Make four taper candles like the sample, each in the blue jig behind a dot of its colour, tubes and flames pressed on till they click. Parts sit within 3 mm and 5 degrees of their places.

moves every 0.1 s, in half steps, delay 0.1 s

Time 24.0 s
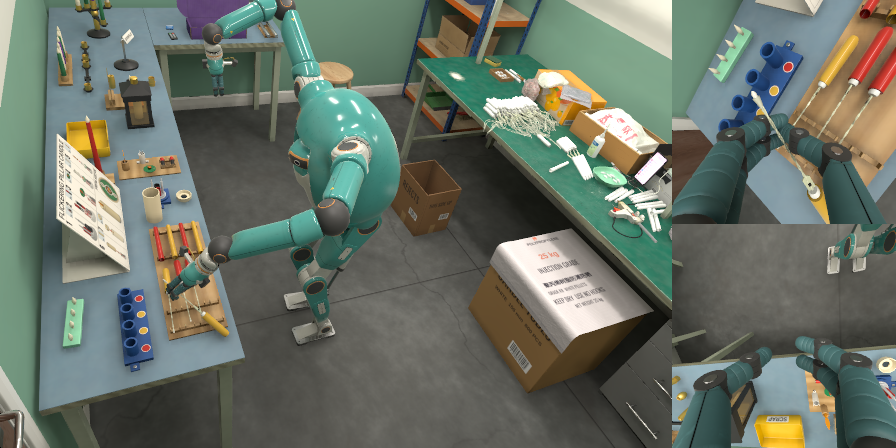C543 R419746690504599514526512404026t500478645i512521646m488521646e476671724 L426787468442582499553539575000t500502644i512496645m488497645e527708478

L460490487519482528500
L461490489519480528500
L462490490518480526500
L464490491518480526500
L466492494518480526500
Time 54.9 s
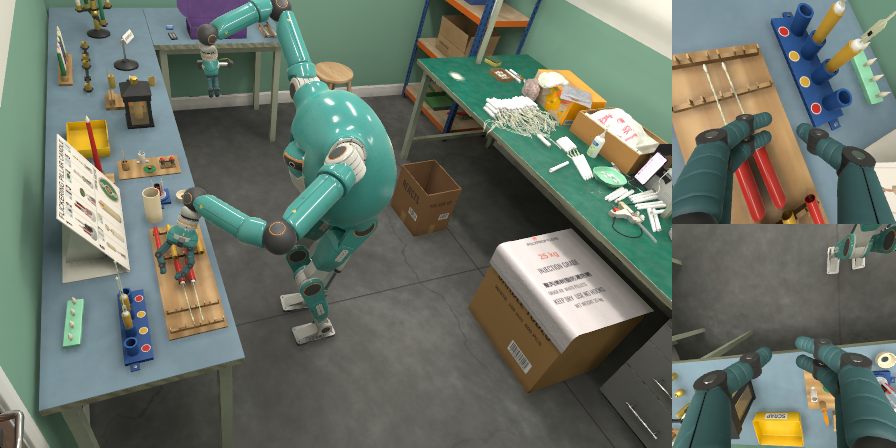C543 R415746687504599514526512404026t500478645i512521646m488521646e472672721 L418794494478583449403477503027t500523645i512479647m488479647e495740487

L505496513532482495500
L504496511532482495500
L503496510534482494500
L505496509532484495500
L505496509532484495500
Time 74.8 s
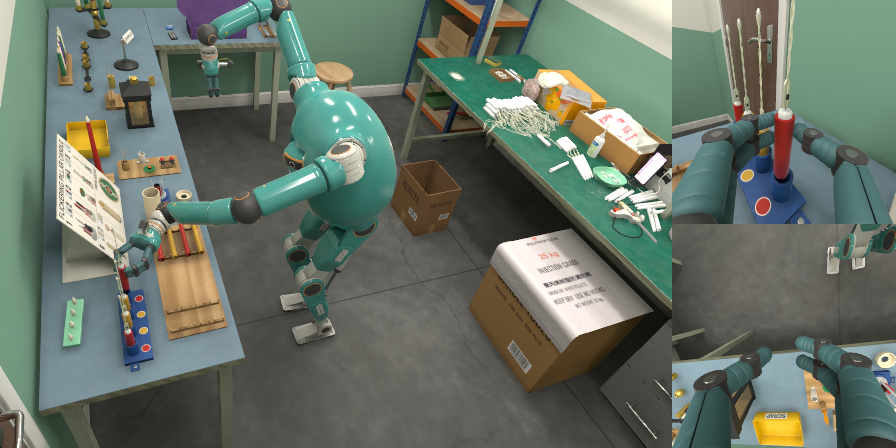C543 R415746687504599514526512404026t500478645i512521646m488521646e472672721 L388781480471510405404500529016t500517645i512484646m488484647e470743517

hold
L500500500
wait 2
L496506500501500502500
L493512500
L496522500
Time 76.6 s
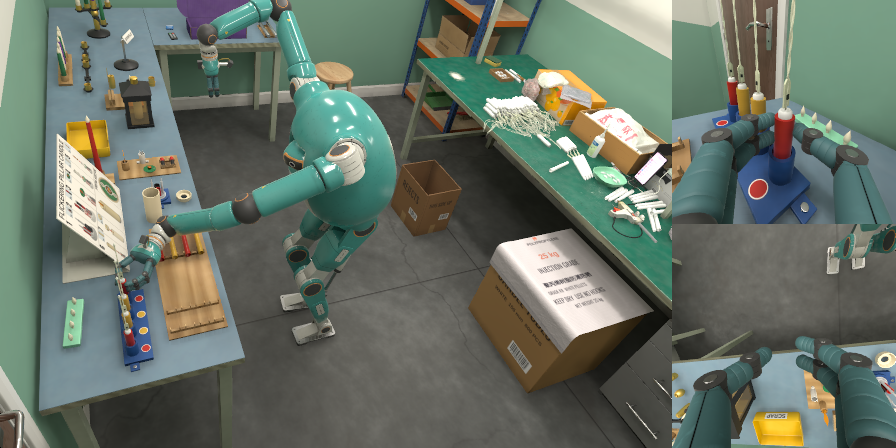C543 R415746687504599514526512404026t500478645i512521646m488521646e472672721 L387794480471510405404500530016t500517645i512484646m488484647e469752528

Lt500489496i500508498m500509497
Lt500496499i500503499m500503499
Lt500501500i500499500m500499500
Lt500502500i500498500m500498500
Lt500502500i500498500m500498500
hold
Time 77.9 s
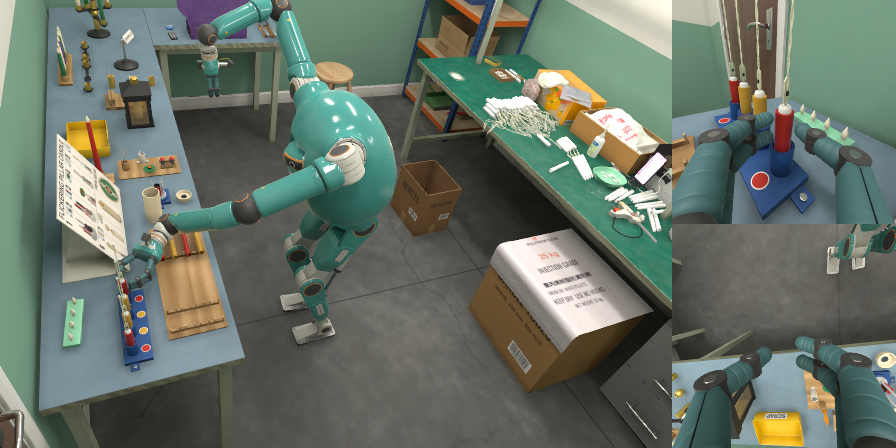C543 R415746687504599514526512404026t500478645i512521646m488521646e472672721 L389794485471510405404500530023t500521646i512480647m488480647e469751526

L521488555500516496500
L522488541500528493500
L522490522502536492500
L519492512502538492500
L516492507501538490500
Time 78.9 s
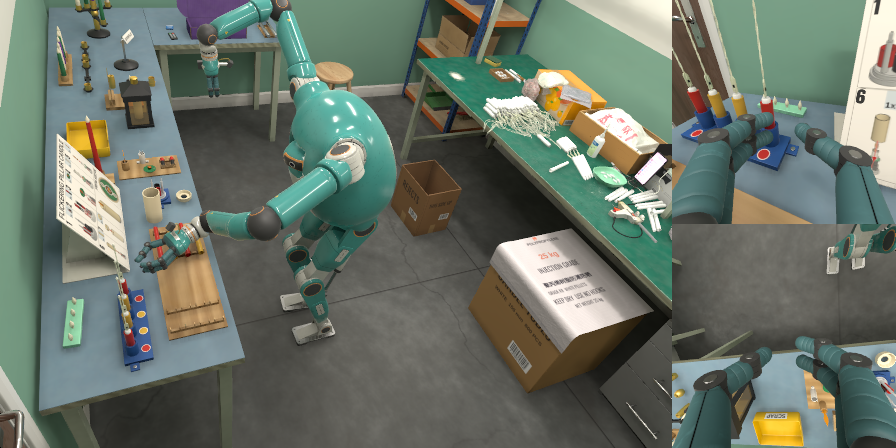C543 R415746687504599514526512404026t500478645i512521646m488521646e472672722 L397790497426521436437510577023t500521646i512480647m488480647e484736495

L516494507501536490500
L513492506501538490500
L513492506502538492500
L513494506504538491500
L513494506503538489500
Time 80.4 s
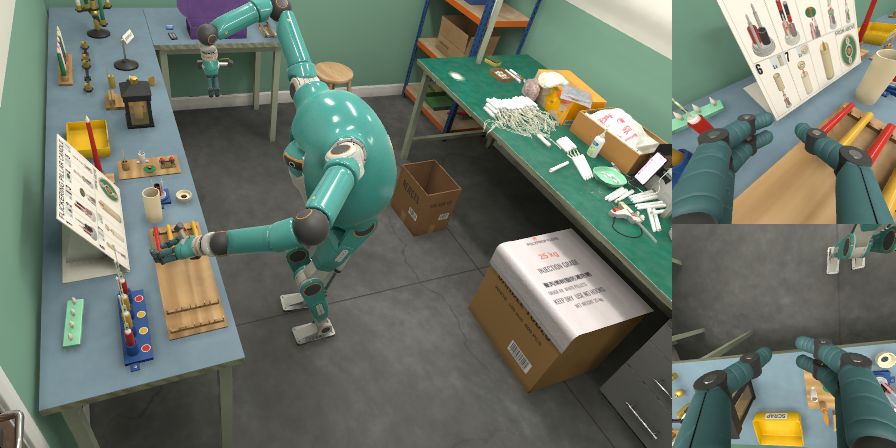C543 R415746687504599514526512404026t500478645i512521646m488521646e472672722 L407786507417550526537512592023t500521646i512480647m488480647e515716476

L515496521491534482500
L515496526490532480500
L516498530489532481500
L515500533486530480500
L516502535482528478500
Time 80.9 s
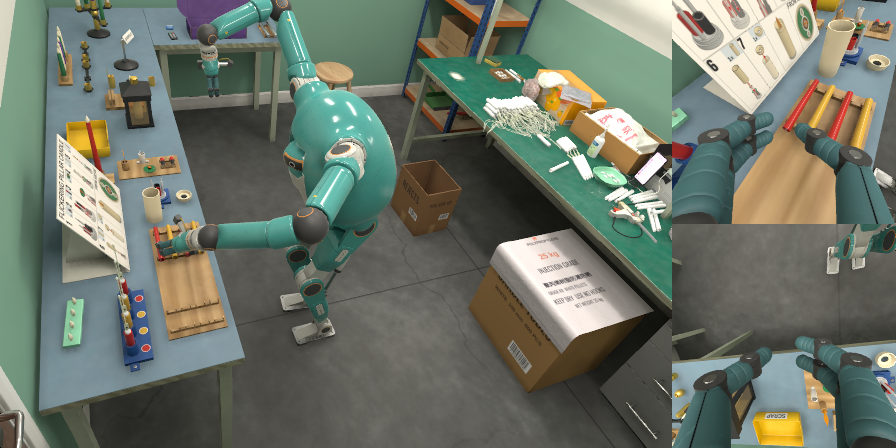C543 R415746687504599514526512404026t500478645i512521646m488521646e472672721 L412786515440567543566511574023t500521646i512480647m488480647e513714476

L518502538478524478500
L519504540475522478500
L518506543472518480500
L517508544470514481500
L518508545467512480500
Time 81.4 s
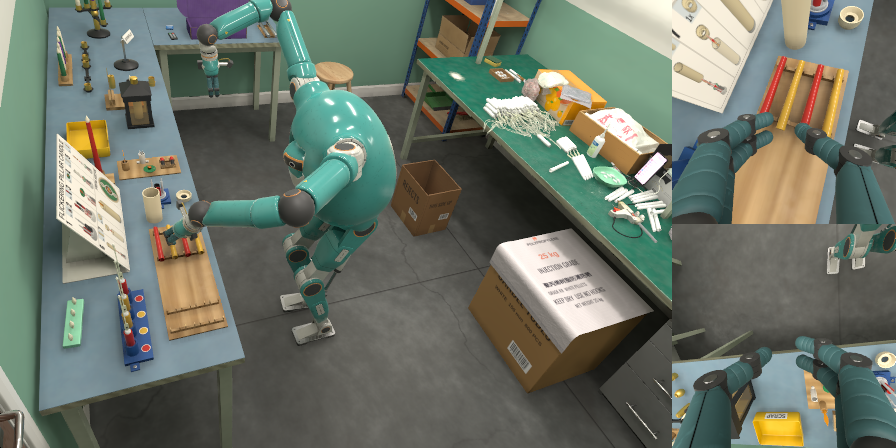C543 R415746687504599514526512404026t500478645i512521646m488521646e472672721 L417787524461585536580512559023t500521646i512480647m488480647e504706481

L519508547465510481500
L519508547466508483500
L519510547466508483500
L519510547466508483500e433466568
L518510545465506484500e435468574
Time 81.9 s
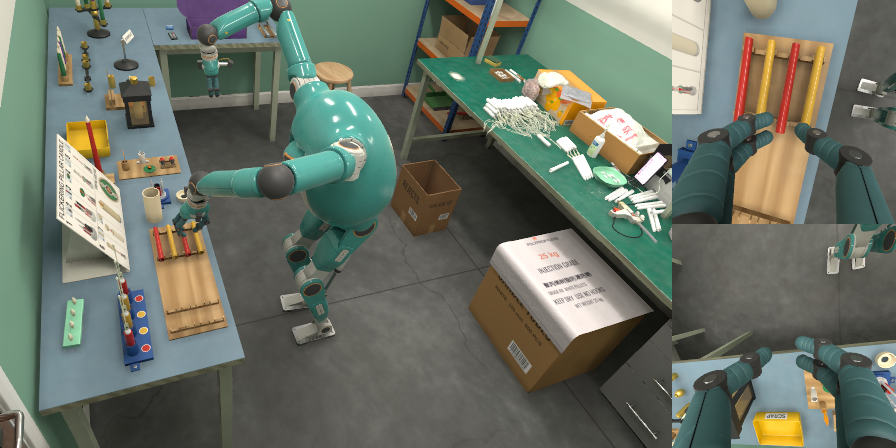C543 R415746687504599514526513404026t500478645i512521646m488521646e472672721 L422790536478597510587515547023t500521646i512480647m488480647e490695493

L518510545465506484500
L517514544466508483500
L513528534475506485500
L508540521482504490500
L504540507
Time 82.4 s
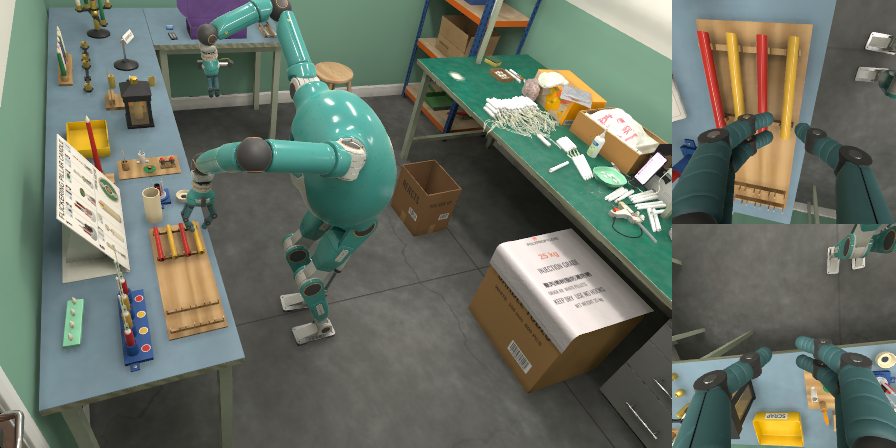C543 R415746687504599514526512404026t500478645i512521646m488521646e472672721 L426795546492598484591514538023t500521646i512480647m488480647e474691512

L501528502
L500514500500500500500
L500506500
hold
hold
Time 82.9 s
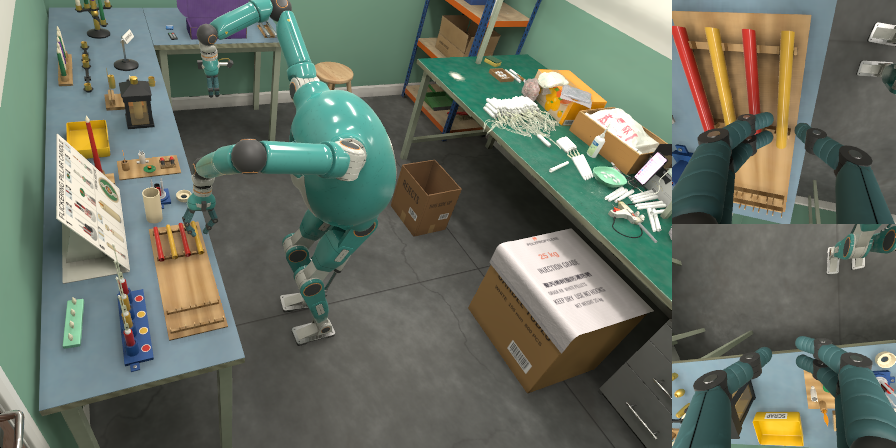C543 R415746687504599514526512404026t500478645i512521646m488521646e472672722 L427800546493598481592514537023t500521646i512480647m488480647e470695515

hold
L499504494
L498510489
L499520487
L499530487
L498536489
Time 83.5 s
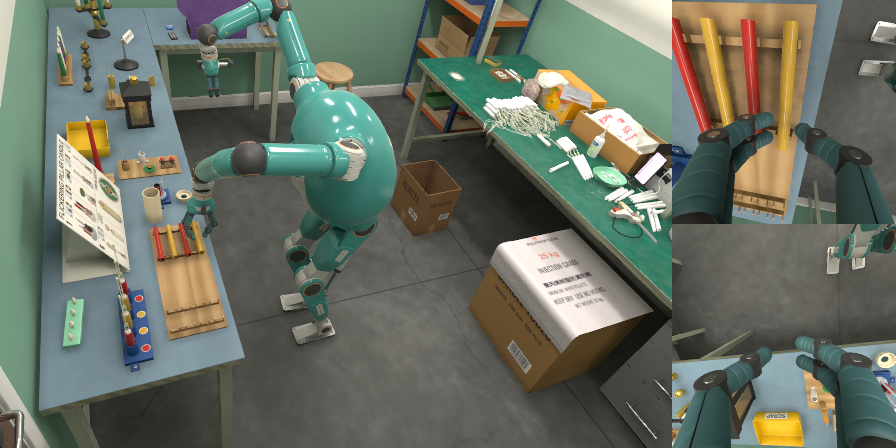C543 R415746687504599514526512404026t500478645i512521646m488521646e472672722 L426803544493598481592514537023t500521646i512480647m488480647e470697514

L497536495
L498530497
L499520498
L500510500
hold
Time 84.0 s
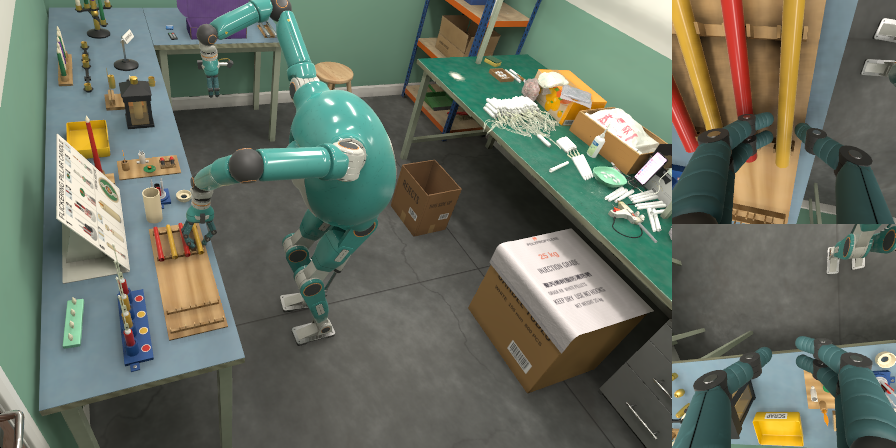C543 R415746687504599514526512404026t500478645i512521646m488521646e472672722 L426810542493598481592514537023t500521646i512481646m488480647e469702515

hold
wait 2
Lt500495500i500504500m500506500
hold
Lt500495500i500504500m500506500
Lt500495500i500504500m500506499
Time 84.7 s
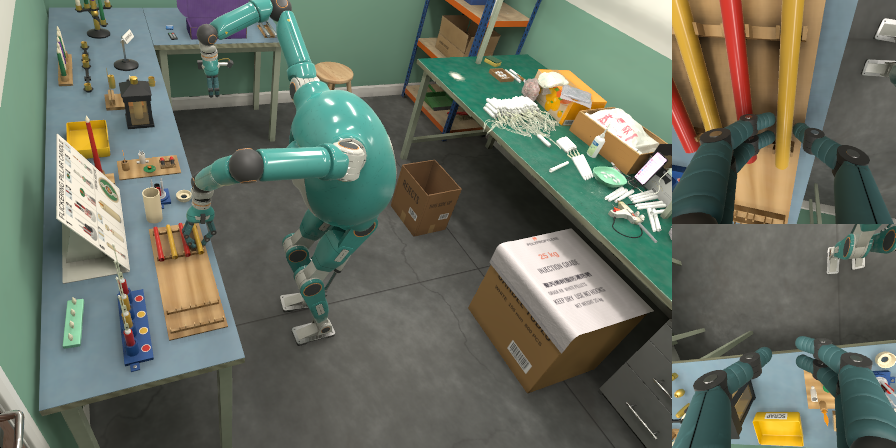C543 R415746687504599514526512404026t500478645i512521646m488521646e472672722 L426810542492598481592514537017t500517646i512484646m488484647e469703515

Lt500499500i500504501m500502500
Li500504500
Lt500498499i500501500m500502499
Lt500491497i500504498m500507497
Lt500485494i500508496m500511495
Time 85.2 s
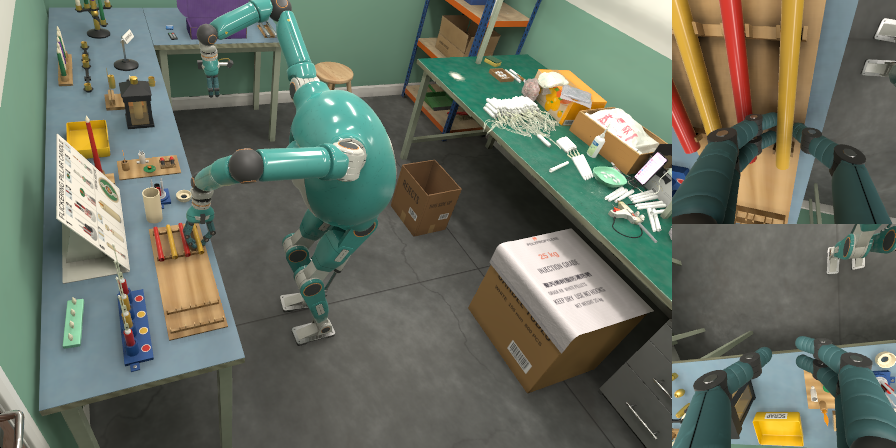C543 R415746687504599514526512404026t500478645i512521646m488521646e472672722 L426811542493598481592514537012t500516646i512487647m488486647e469703515

Lt500482492i500512494m500514494
Lt500485493i500511495
Lt500493497m500507498
L500494500i500505499e500490504
L500484500t500504505i500498504m500498504
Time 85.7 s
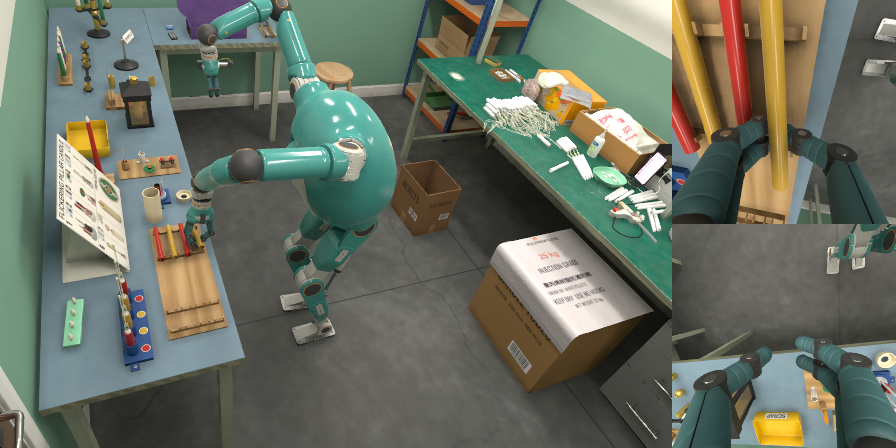C543 R415746687504599514526512404026t500478645i512521646m488521646e472672722 L426811542493598481592514537000t500503641i512495643m488496643e469703515

L499466498m500499503
L500448496501500502500t500502503i500501502m500501502
L494434485503498510500t500499499i500502499m500502499
L488432465509498518500t500491496i500508497m500508497
L484438449514498527500t500485493i500511495m500512495
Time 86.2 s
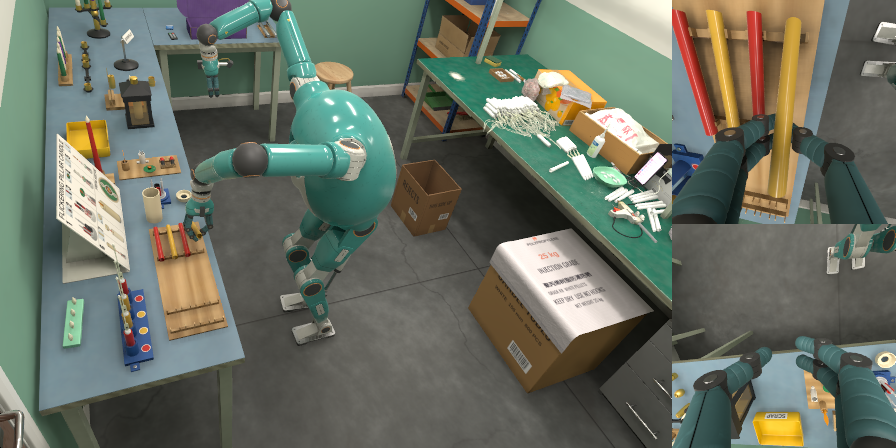C543 R415746687504599514526512404026t500478645i512521646m488521646e472672722 L425800541490598482591516538000t500506645i512494647m488495647e472695512

L479444442517496532500t500486493i500511495m500512495
L481452441516496535500e573478435
L479454442516496535500m500510495e575486441
L479454442516496535500
L478452441516496535500
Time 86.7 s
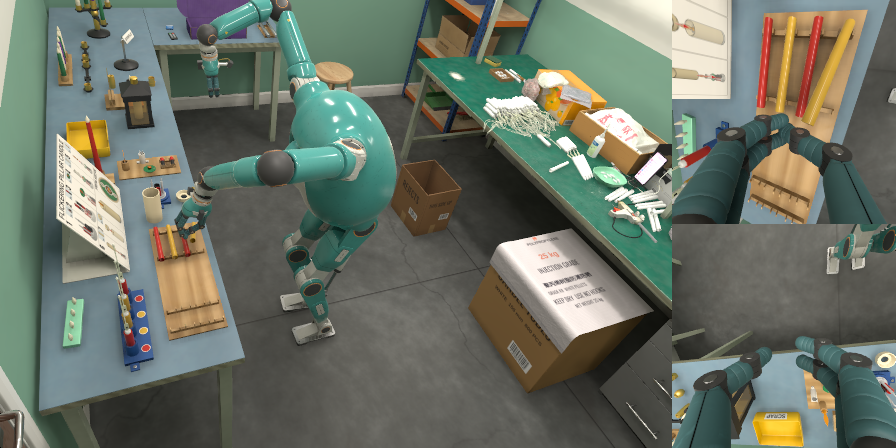C543 R415747687504599514526512404026t500478645i512521646m488521646e472672722 L420785527463593495582536544000t500503644i512497645m488497646e491688495

L485466451514498527500
L493482476
hold
hold
L498500501t500492496i500507497m500507497
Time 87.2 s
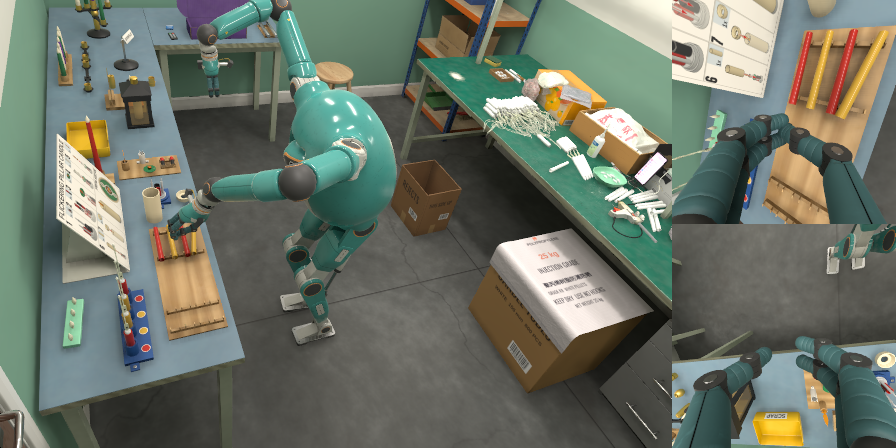C543 R415746687504599514526512404026t500478645i512521646m488521646e472671722 L417778518446584502574546549000t500503644i512497645m488497646e503689486

Lt500498499i500502499m500502499
L502500499t500501500i500499500m500500499
Lm500500499
L501500502m500501500
L502504508497502499500t500503500i500497500m500497500
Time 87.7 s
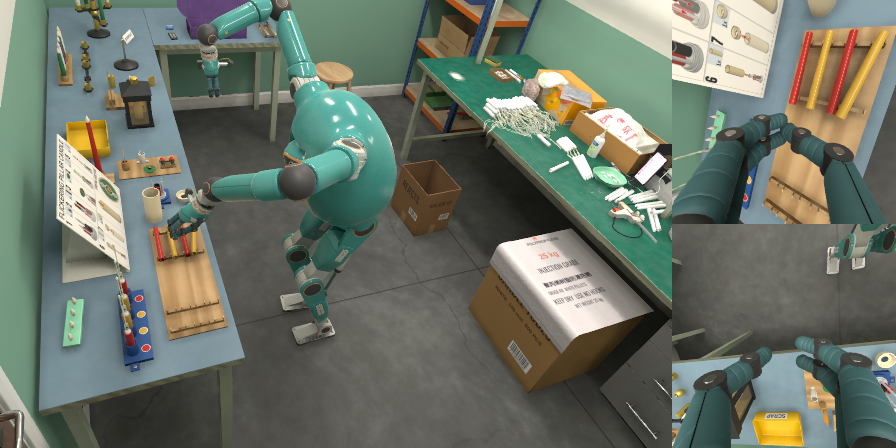C543 R415746687504599514526512404026t500478645i512521646m488521646e472671721 L417778518446584502574546549000t500504644i512495646m488496646e503689486

L506508518492502498500t500511501i500490501m500490501
L511514533485504495500t500516501i500486501m500485501
L516522551480508493500t500513501
L524530567473510493500i500493500m500492500
L532538577467510492500
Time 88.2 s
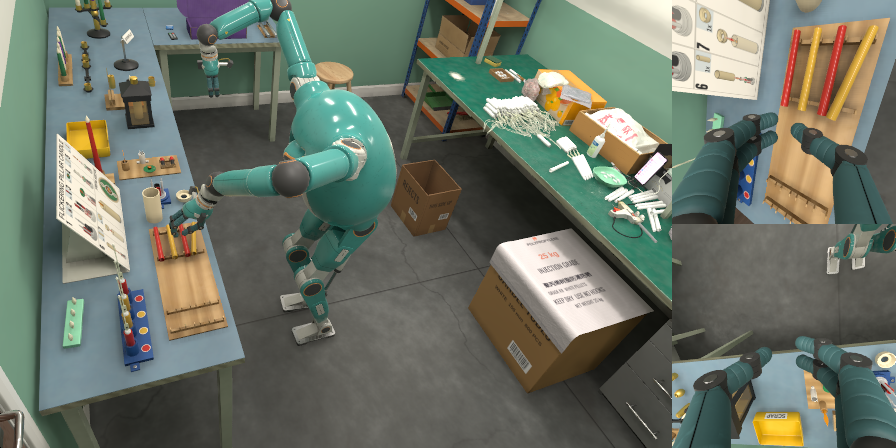C543 R415746687504599514526512404026t500478645i512521646m488521646e472671721 L419782526449586494578549540020t500519645i512483647m488483647e494689492

L537542581463510492500e412506571
L539546577465510493500e410514584
L528550558474508495500e426526575
L513554534482506497500
L500544512490504499500
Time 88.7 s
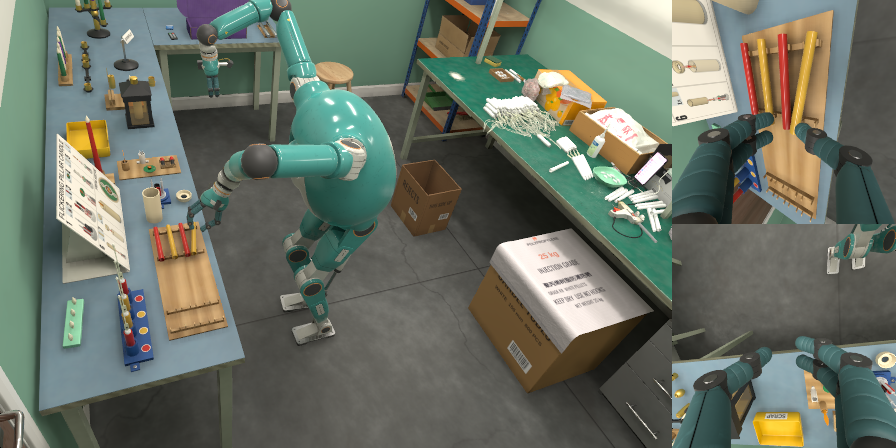C543 R415747687504599514526512404026t500478645i512521646m488521646e472671721 L427792543453584474583552519023t500521646i512481646m488480647e476693508

L496532500
L496514498
hold
hold
hold
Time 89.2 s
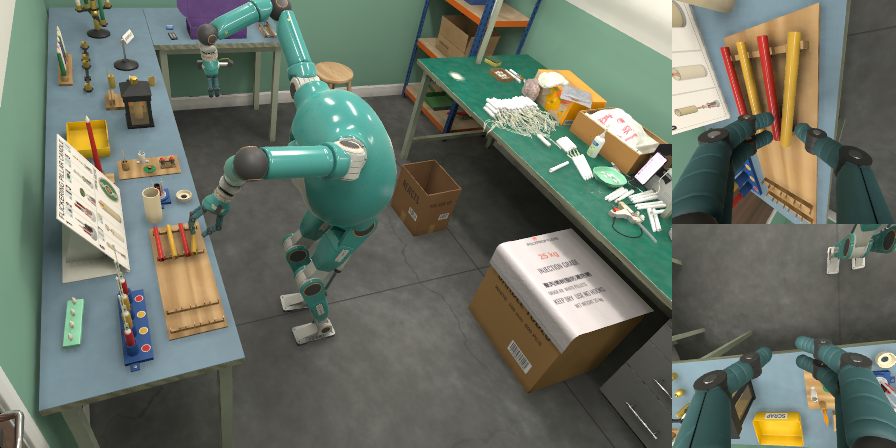C543 R415746687504599514526512404026t500478645i512521646m488521646e472671721 L427799545453583471584553515023t500521646i512481646m488480647e472698511

hold
L496506500
L492514498
L489524497499500498500
L485530495
L485534495
L487532494
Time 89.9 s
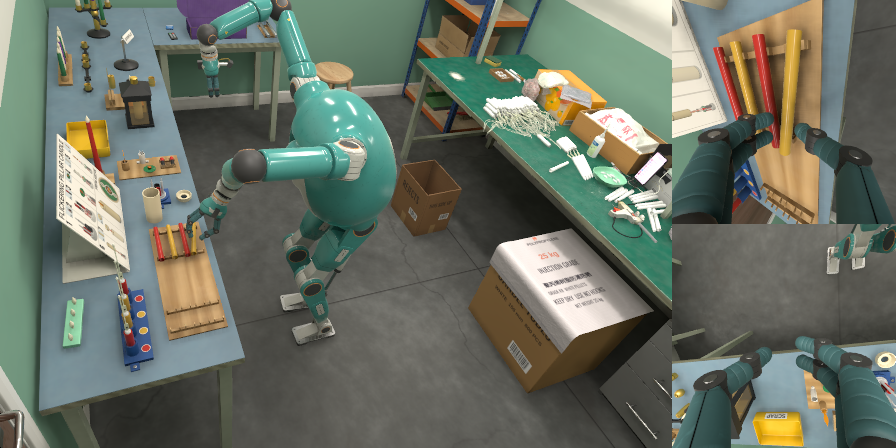C543 R415746687504599514526512404026t500478645i512521646m488521646e472671721 L425804544454584471584552515023t500521646i512481646m488480647e471702512

L491526496
L493518497
hold
hold
hold
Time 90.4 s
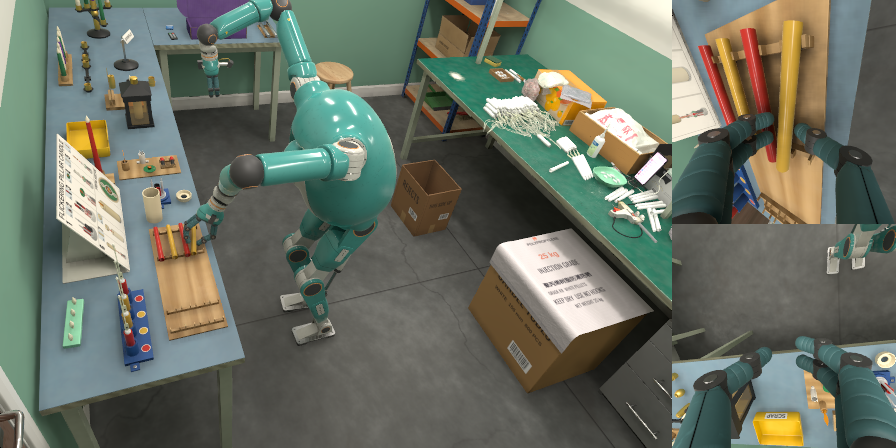C543 R415746687504599514526512404026t500478645i512521646m488521646e472671721 L422809543453583471584552515022t500520645i512481646m488481646e469706513

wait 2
L500506496502498499500t500496500i500504500m500504500
L500508496
Lt500496500i500504500
Lt500499501i500504501m500500501
Lt500502501i500504501m500498501
Li500505500
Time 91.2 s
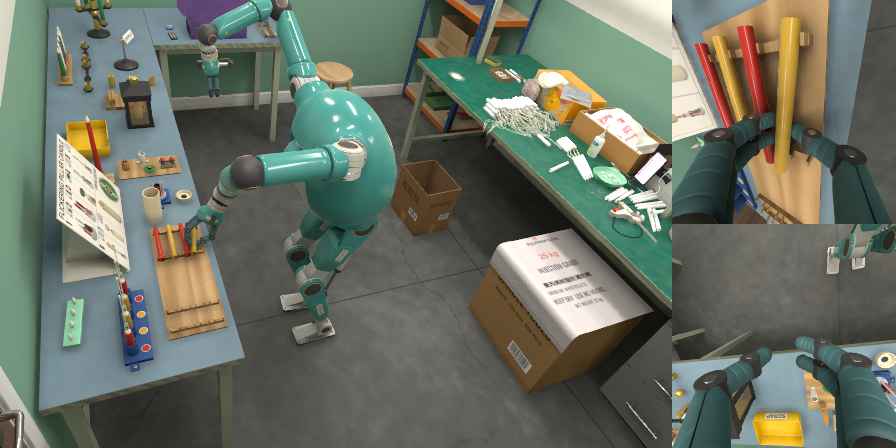C543 R415746687504599514526512404026t500478645i512521646m488521646e472671721 L423810543454584471584552516013t500515645i512485647m488484646e469707512

Lt500496498i500504498m500503499
Lt500489496i500508496m500508497
Lt500484493i500511494m500512496
hold
hold
L502500499
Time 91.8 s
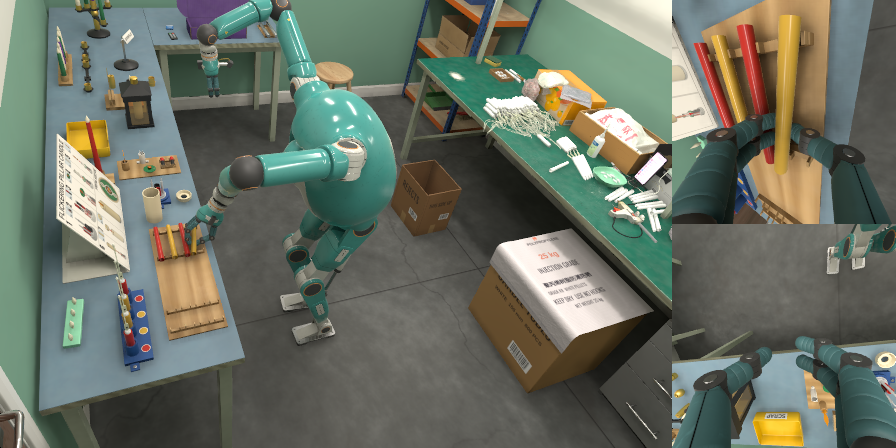C543 R415746687504599514526512404026t500478645i512521646m488521646e472671721 L422810543454584471584552516008t500512644i512489645m488486645e469707512

L502492499t500488495m500511496
L499478498i500509497m500512496
L498456497
L496440493504500502500t500495498i500505499m500505499e519450489
L490430476511494507500t500506505i500496503m500495504
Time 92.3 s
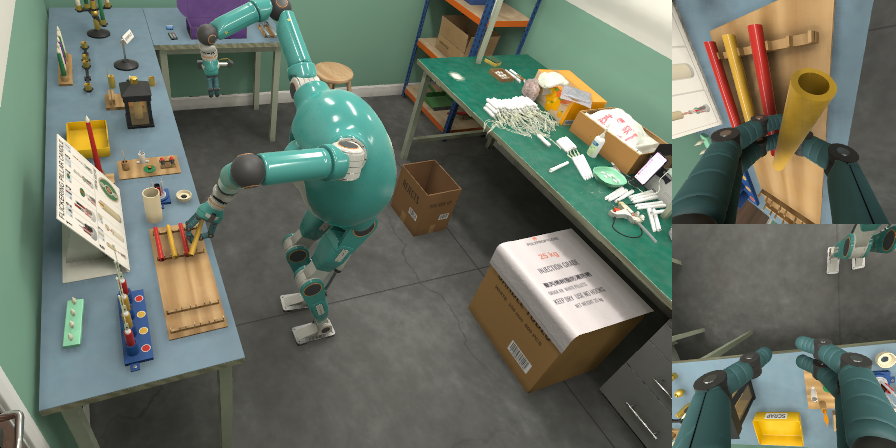C543 R415746687504599514526512404026t500478645i512521646m488521646e472671721 L422805542454584471584552516000t500503640i512495643m488495643e471703511

L484430454521490511500t500505505i500498503m500497504
L479436438527488514500t500503504i500500503m500499503
L476444433528486516500t500498501i500503501m500503501
L475448431529486518500t500499500i500501500m500501500
L473448432531486517500t500492496i500506497m500507497
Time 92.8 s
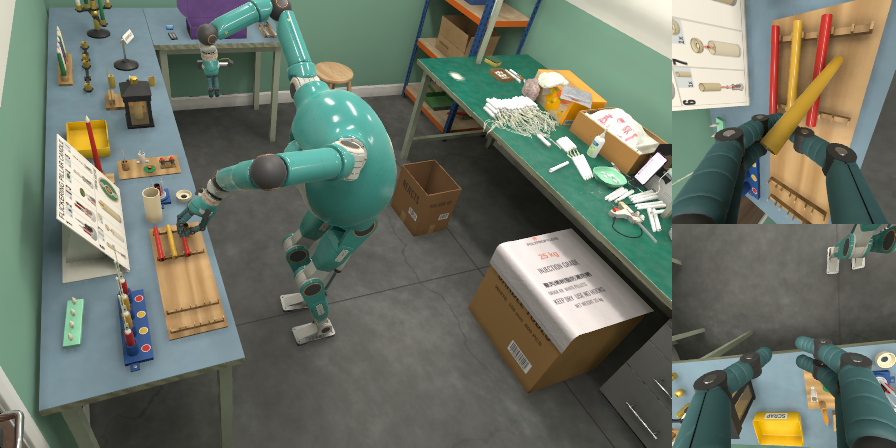C543 R415746687504599514526512404026t500478645i512521646m488521646e472671722 L418788530447583482576556533000t500507645i512494647m488492647e487693496

L475448431531486517500t500487493i500510495m500511495
L477446430529486518500t500485492i500512494m500512494
L482450431527486519500m500510495e566492470
L485460444523488514500t500488494m500509496e548498478
L494480474511494507500e524498490
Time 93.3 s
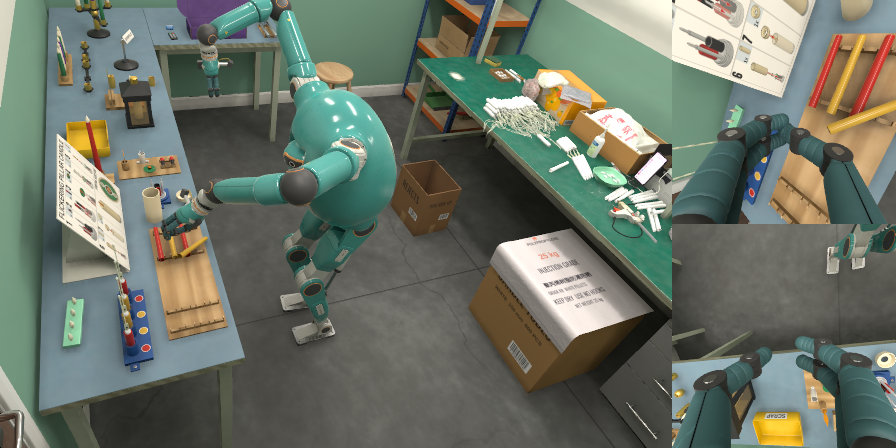C543 R415746687504599514526512404026t500478645i512521646m488521646e472671722 L412774512435576497561554558000t500502643i512497645m488497645e506691484

Li500510496
L499500503t500489494
Lt500493496i500507497m500506497
Lt500499499i500502499m500502499
Lt500502500i500499500m500499500
L502502503497502499500t500506501i500494501m500494501
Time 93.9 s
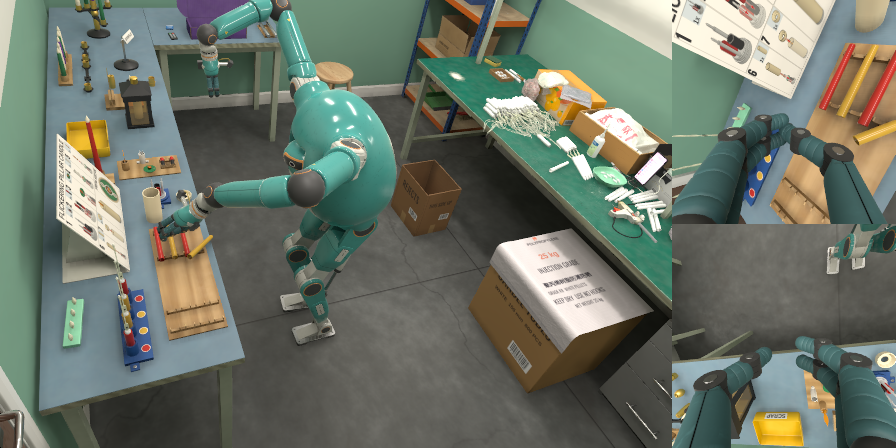C543 R415746687504599514526512404026t500478645i512521646m488521646e472671722 L411771509433574499558553562000t500504644i512496646m488496645e509691483

L507506508493506497500t500514501i500487501m500487501
L510512513490510494500t500517502i500484501m500484501
L513518518483514491500t500513501
L518522522478518490500i500493500
L523524526477522488500t500502500m500498500
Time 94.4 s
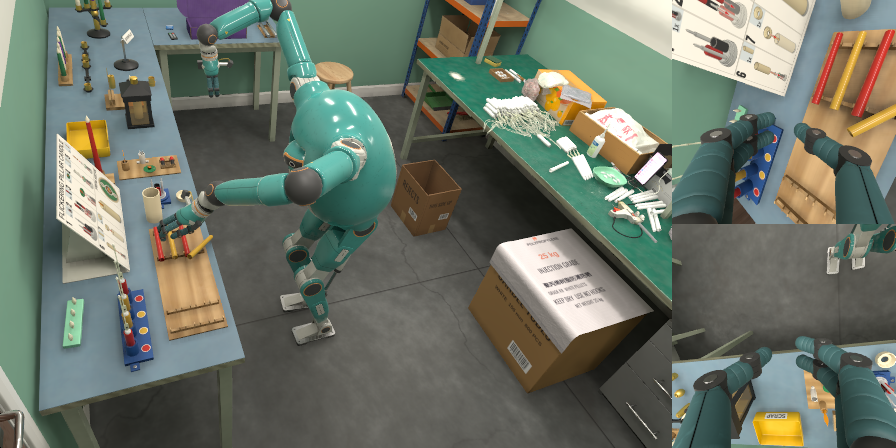C543 R415746687504599514526512404026t500478645i512521646m488521646e472671721 L413774512436577497565556551023t500521645i512481647m488481647e507690484

L524526528476524487500
L522528529474524488500
L523528531474524488500
L523528531474522488500
L525526530474522488500e468506517
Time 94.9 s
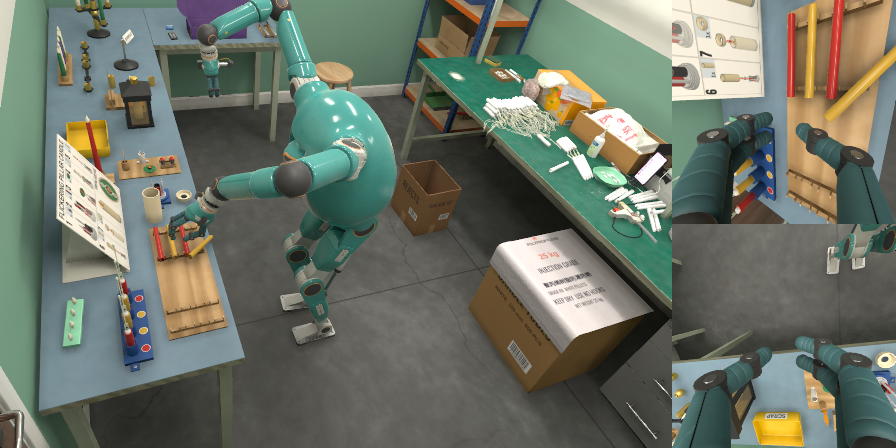C543 R415746687504599514526512404026t500478645i512521646m488521646e472671721 L420781519444583491580556522025t500522645i512480647m488480647e501688488

L522526529474524488500e469504518
L524526528474524488500e465502523
L525522530474522488500
L527522530475522485500
L526512531473522486500
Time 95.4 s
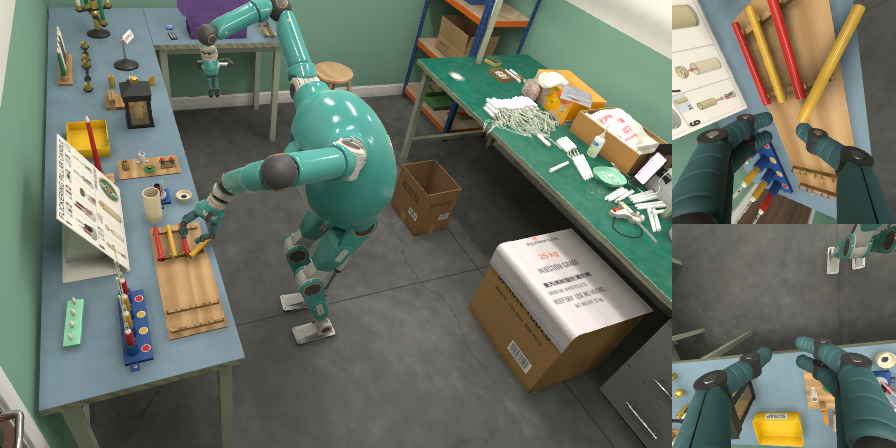C543 R415746687504599514526512404026t500478645i512521646m488521646e472672721 L426788527451585482587548491025t500522646i512480647m488480647e491689494

L530504531474522488500
L530500526477520488500e476494526
L522508517482516490500e482508513
L511518507488510491500e484516508
L500524500
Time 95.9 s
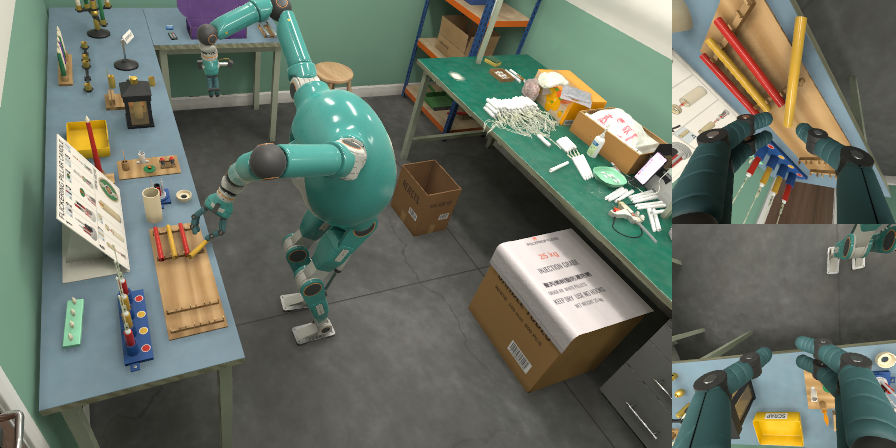C543 R415746687504599514526512404026t500478645i512521646m488521646e472671722 L433790533457586472588534467025t500522646i512480647m488480647e484688502

L495522499499502498500
L496512498
hold
hold
hold
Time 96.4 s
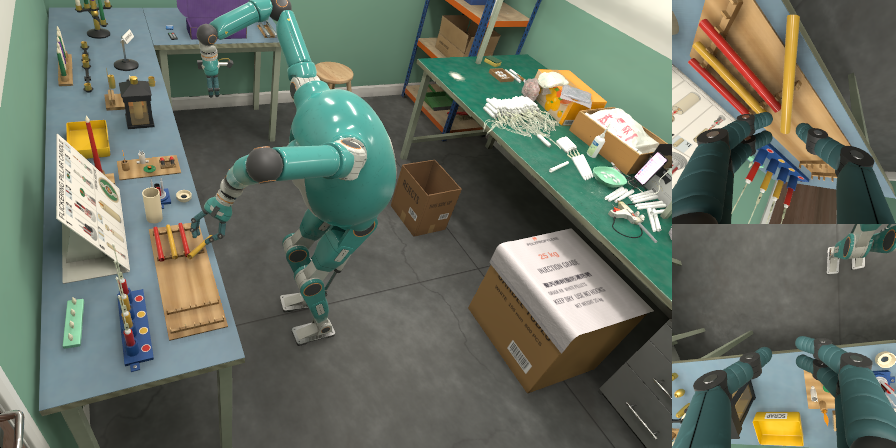C543 R415746687504599514526512404026t500478645i512521646m488521646e472671721 L432793533457586472588532465025t500522645i512480647m488480647e482691502

hold
L498508501
L496518500
L490534499
L486542497503500501500
L486544497
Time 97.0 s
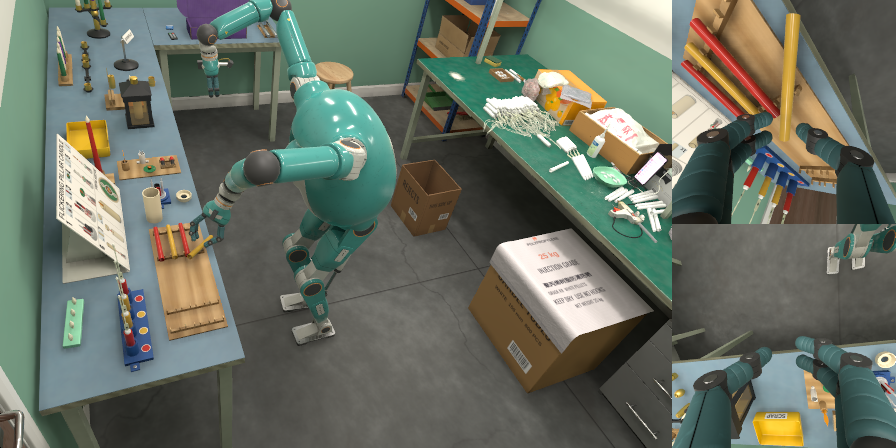C543 R415746687504599514526512404026t500478645i512521646m488521646e472671721 L431798533457586472588532465025t500522645i512480647m488480647e480694503

L487538494
L490530494
L493522497
L496510498
L500504500
